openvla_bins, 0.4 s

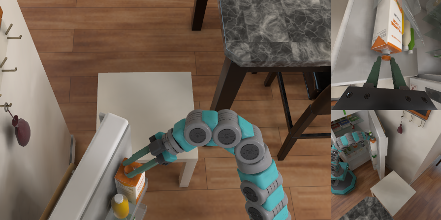R -100 163 1125, -79 51 34, 36 84 -40, 26. Camera 2118, 5 -45 -89

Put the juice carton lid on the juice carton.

128 129 133 128 128 128 0
